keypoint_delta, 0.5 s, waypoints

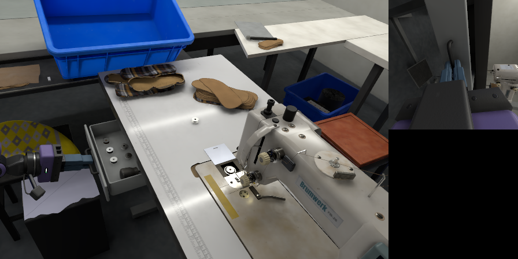R -249 622 552, 85 31 43, 28 -95 14, 8. Camera 644, 6 65 76, 100 -10 0

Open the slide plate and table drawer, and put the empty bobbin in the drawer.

R499499500494526496508474504
